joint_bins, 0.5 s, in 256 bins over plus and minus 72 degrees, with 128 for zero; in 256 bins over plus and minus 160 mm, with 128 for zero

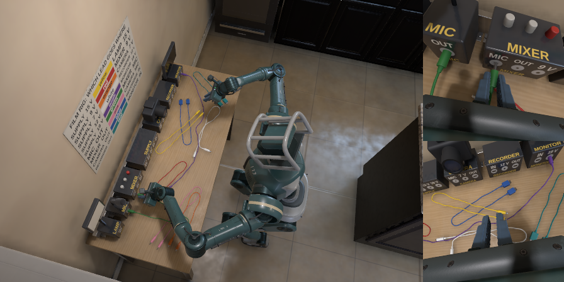R joints 94 82 -72 128 -103 81 47, 442 -330 982, 61 0 -79, -1 -100 0, 12. L joints 99 44 -116 95 -132 47 75, 633 227 828, 71 -1 -70, 0 -100 1, 13. Torso joints 270. Base. Camera 189 635 2429, 10 -44 -89, -97 -25 2

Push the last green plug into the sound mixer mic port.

128 128 128 128 128 128 128 28 126 124 129 119 130 124 124 1 128 128 128 128
